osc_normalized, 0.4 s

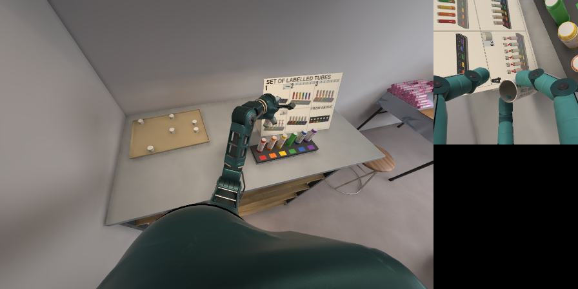R 499 -416 196, 29 -64 -71, -29 65 -71, 35, tips 0 -32 152, 20 11 153, -20 11 153. Base. Head -18 53. Camera 100 -23 641, 56 -19 -80, -32 -95 0

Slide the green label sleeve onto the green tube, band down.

[-0.362, -0.453, 0.092, 0.006, -0.006, -0.187, 0.73, 0.000, 0.000, 0.000, 0.000, 0.000, 0.000, 0.000, 0.000, 0.000, 0.000, 0.000, 0.000, 0.000, 0.000]
